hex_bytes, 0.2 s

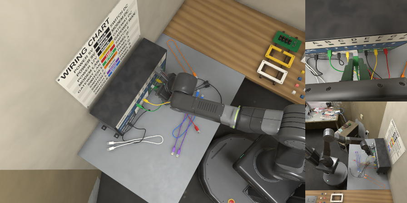R 15 911 349, -42 87 27, 53 -1 85, 12. Base. Camera 1878, -1 95 30, 100 1 0

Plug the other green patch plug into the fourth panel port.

8767FB88B800800800FF1800800800
